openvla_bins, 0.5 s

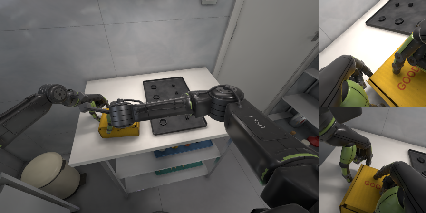R -204 59 602, -41 61 68, -5 -76 65, 56, tips 15 -1 124, 15 96 125, 7 44 74, -10 40 66, -21 39 60. L -261 32 669, 25 74 62, -32 67 -67, 37, tips 14 -11 124, 15 -82 125, 6 -43 74, -9 -40 66, -22 -39 59. Base. Head -13 46. Camera 1372, 0 -69 -72

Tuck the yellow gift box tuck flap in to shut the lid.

128 135 131 118 127 127 112 128 128 128 127 127 128 128 128 128 128 128 128 128 128 128 128 128 128 128 128 128 98 128 128 128 128 128 128 128 128 128 128 128 128 128 128 128 128 128 128 128 128
